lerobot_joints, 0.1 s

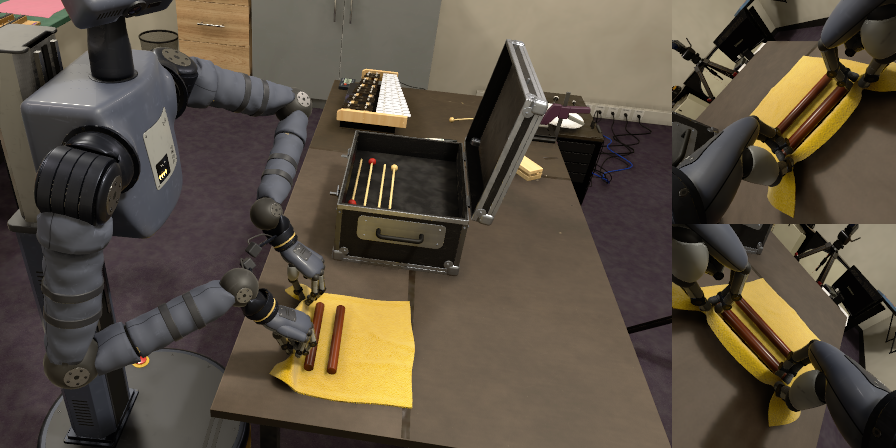R joints -11 12 -29 120 -8 -69 20, 385 -82 661, 1 0 -100, 97 22 2, 3, tips 17 41 122, 23 59 125, 6 58 124, -10 43 56, -22 42 51. L joints 66 37 -119 120 6 -65 98, 392 87 661, 1 -1 -100, -96 30 -2, 0, tips 17 -42 122, 23 -58 125, 6 -56 124, -10 -43 56, -22 -41 51. Torso joints 614. Base. Camera 477 -980 1608, -2 82 -57, 100 7 6
{"right_j1.pos": -10.9, "right_j2.pos": 11.6, "right_j3.pos": -29.2, "right_j4.pos": 120.5, "right_j5.pos": -7.8, "right_j6.pos": -69.4, "right_j7.pos": 19.9, "right_grip.pos": 3, "right_thumb_x.pos": 17.0, "right_thumb_y.pos": 40.8, "right_thumb_z.pos": 122.3, "right_index_x.pos": 23.3, "right_index_y.pos": 59.0, "right_index_z.pos": 125.2, "right_middle_x.pos": 5.6, "right_middle_y.pos": 57.8, "right_middle_z.pos": 124.1, "right_ring_x.pos": -9.7, "right_ring_y.pos": 43.0, "right_ring_z.pos": 55.7, "right_little_x.pos": -22.0, "right_little_y.pos": 41.6, "right_little_z.pos": 50.8, "left_j1.pos": 65.7, "left_j2.pos": 37.2, "left_j3.pos": -119.1, "left_j4.pos": 119.9, "left_j5.pos": 5.9, "left_j6.pos": -65.2, "left_j7.pos": 98.3, "left_grip.pos": 0, "left_thumb_x.pos": 16.9, "left_thumb_y.pos": -41.6, "left_thumb_z.pos": 122.4, "left_index_x.pos": 23.3, "left_index_y.pos": -58.3, "left_index_z.pos": 125.0, "left_middle_x.pos": 6.1, "left_middle_y.pos": -55.8, "left_middle_z.pos": 124.3, "left_ring_x.pos": -10.0, "left_ring_y.pos": -43.0, "left_ring_z.pos": 55.9, "left_little_x.pos": -21.8, "left_little_y.pos": -41.5, "left_little_z.pos": 51.1, "t1.pos": 614.5, "forward.pos": 0.0, "left.pos": 0.0, "turn_left.pos": 0.0}

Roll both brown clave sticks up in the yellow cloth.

{"right_j1.pos": -6.4, "right_j2.pos": 13.2, "right_j3.pos": -30.4, "right_j4.pos": 119.2, "right_j5.pos": -5.3, "right_j6.pos": -71.3, "right_j7.pos": 21.8, "right_grip.pos": 0, "right_thumb_x.pos": 16.2, "right_thumb_y.pos": 48.8, "right_thumb_z.pos": 119.3, "right_index_x.pos": 22.8, "right_index_y.pos": 54.6, "right_index_z.pos": 123.5, "right_middle_x.pos": 5.5, "right_middle_y.pos": 53.0, "right_middle_z.pos": 122.1, "right_ring_x.pos": -9.8, "right_ring_y.pos": 42.6, "right_ring_z.pos": 55.8, "right_little_x.pos": -21.6, "right_little_y.pos": 41.4, "right_little_z.pos": 51.0, "left_j1.pos": 68.5, "left_j2.pos": 36.6, "left_j3.pos": -119.0, "left_j4.pos": 118.4, "left_j5.pos": 9.1, "left_j6.pos": -63.2, "left_j7.pos": 97.5, "left_grip.pos": 0, "left_thumb_x.pos": 16.0, "left_thumb_y.pos": -48.8, "left_thumb_z.pos": 120.0, "left_index_x.pos": 22.3, "left_index_y.pos": -52.3, "left_index_z.pos": 123.0, "left_middle_x.pos": 6.0, "left_middle_y.pos": -51.4, "left_middle_z.pos": 122.2, "left_ring_x.pos": -10.0, "left_ring_y.pos": -42.6, "left_ring_z.pos": 55.8, "left_little_x.pos": -21.4, "left_little_y.pos": -41.4, "left_little_z.pos": 51.3, "t1.pos": 613.9, "forward.pos": 0.0, "left.pos": 0.0, "turn_left.pos": 0.0}
